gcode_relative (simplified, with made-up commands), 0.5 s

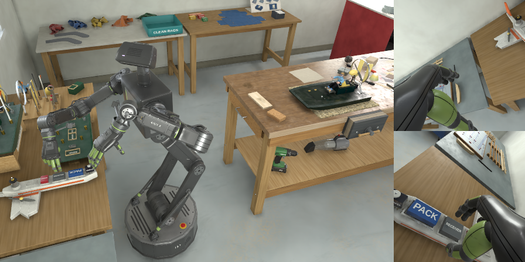R 518 7 111, 0 -2 -100, 26 97 -2, 54, tips 15 12 124, 24 81 125, 6 82 125, -10 40 66, -21 39 60. L 342 382 387, 0 0 -100, -100 0 0, 96, tips 15 12 123, 21 -106 124, 4 -106 125, -13 -107 122, -28 -104 102. Base. Camera 504 1325 1231, -40 -67 -62, -86 51 1

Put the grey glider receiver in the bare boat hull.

T1 G91 G1 X13.0 Y12.8 Z-16.1 A-0.1 B0.2 C2.1 S54.3
T2 G91 G1 X-0.4 Y-0.4 Z0.2
